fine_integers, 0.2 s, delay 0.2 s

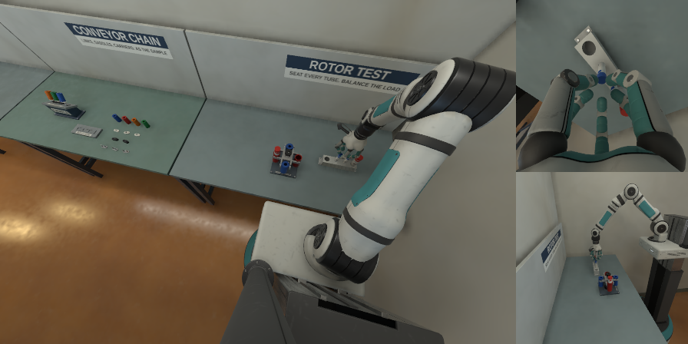R 567 -123 958, 0 1 -100, 0 -100 -1, 30, tips 0 -23 147, 22 -7 147, 14 19 147, -14 19 146, -22 -7 146. Base. Camera 2 200 1724, 41 10 -90, 24 -97 0
56652,-12345,95806,-31358,21,-7,3040,0,-2304,14662,2215,-711,14677,1383,1884,14676,-1367,1874,14630,-2196,-730,14631,0,0,0

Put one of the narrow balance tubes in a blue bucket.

56633,-12195,95825,-31383,29,-15,3042,0,-2310,14661,2226,-700,14708,1387,1864,14702,-1398,1889,14676,-2223,-720,14679,-2,-12,2
